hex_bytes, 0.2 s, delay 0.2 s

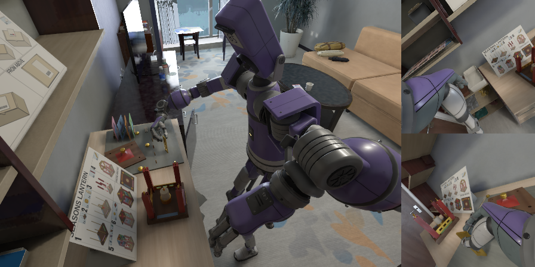R -244 781 924, 51 43 -74, -83 3 -55, 15, tips 15 32 125, 23 61 125, 6 62 126, -10 40 66. L 67 430 210, 0 100 0, 97 0 23, 96, tips 15 12 123, 21 -106 124, 4 -106 125, -13 -107 122. Base. Camera 893, -3 63 77, 100 4 0

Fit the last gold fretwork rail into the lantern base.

81280281A80B6947F0D8B800800800800800800800800800800800800800800800800800800000800800800800800800800800800800800800800800800
